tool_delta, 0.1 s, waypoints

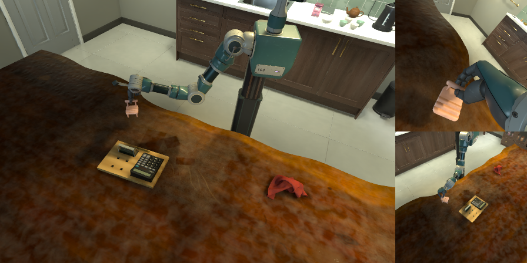R -332 949 1164, -17 98 -3, -16 0 99, 8, tips 15 34 124, 24 57 125, 6 57 126, -10 43 56, -22 42 51. Base. Camera 1840, 5 71 70, 100 -7 0

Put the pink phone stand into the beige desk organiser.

R499499499501500500492t501511496i499495498m499494497r500500500l501499501 B498492508
